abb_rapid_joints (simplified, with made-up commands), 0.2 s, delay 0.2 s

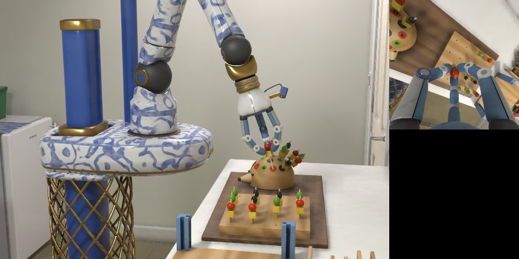R joints 24 16 -17 124 33 28 18, 424 -236 163, 33 -4 -94, 7 -99 7, 14, tips 0 -13 147, 13 8 146, -15 9 146. Torso joints 571. Base. Camera 558 -1656 503, -22 96 -20, 98 22 -1
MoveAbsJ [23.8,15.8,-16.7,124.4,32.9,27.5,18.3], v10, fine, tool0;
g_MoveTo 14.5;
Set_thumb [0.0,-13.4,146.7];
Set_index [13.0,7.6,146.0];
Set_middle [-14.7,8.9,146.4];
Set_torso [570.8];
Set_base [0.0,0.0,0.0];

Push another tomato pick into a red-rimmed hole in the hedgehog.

MoveAbsJ [18.5,3.2,-8.9,139.2,48.4,8.4,21.6], v300, fine, tool0;
g_MoveTo 0.0;
Set_thumb [0.0,-7.5,143.7];
Set_index [8.0,5.6,144.0];
Set_middle [-8.7,2.9,142.4];
Set_base [-0.1,-0.2,0.0];
